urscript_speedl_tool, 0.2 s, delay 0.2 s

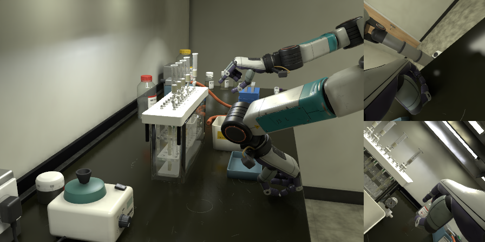R 158 259 1263, -58 80 15, -81 -59 2, 20, tips 15 20 122, 15 75 123, 6 36 87, -9 31 78, -18 32 70. L 237 440 822, 1 98 20, -100 0 2, 0, tips 18 -39 104, 20 -54 103, 7 -33 77, -8 -30 70, -17 -31 62. Camera 441, 0 29 96, 100 -1 0

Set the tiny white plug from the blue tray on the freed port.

speedl(in_tool([-0.001, 0.002, 0.003, 0.00, 0.00, 0.00]), a=5) # right
rq_move(198) # right
set_thumb([0.000, 0.000, 0.000]) # right
set_index([0.000, 0.000, 0.000]) # right
set_middle([0.000, 0.000, 0.000]) # right
set_ring([0.000, 0.000, 0.000]) # right
set_little([0.000, 0.000, 0.000]) # right
speedl(in_tool([-0.009, 0.005, -0.043, 0.00, 0.00, 0.00]), a=5) # left
rq_move(255) # left
set_thumb([0.000, 0.000, 0.000]) # left
set_index([0.000, 0.000, 0.000]) # left
set_middle([0.000, 0.000, 0.000]) # left
set_ring([0.000, 0.000, 0.000]) # left
set_little([0.000, 0.000, 0.000]) # left
